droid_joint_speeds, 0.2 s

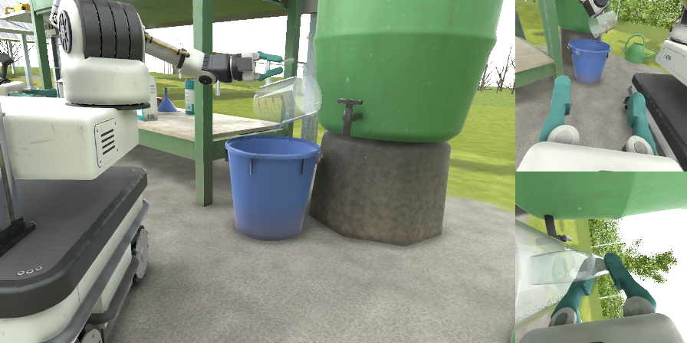R joints -36 75 -74 112 -43 42 -150, 363 -506 483, -28 -96 10, 16 5 99, 9. L joints 53 59 41 105 -139 -76 -148, 416 110 380, -11 -99 -7, -98 12 -14, 72. Torso joints 54. Camera -507 -368 453, 95 -11 -29, -10 -99 4

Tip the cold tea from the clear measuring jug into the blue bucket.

[0.00, 0.00, 0.00, 0.00, 0.00, 0.00, 0.00, 1.00, 0.00, 0.00, 0.00, 0.00, 0.00, 0.00, 0.00, 0.00, 0.000]
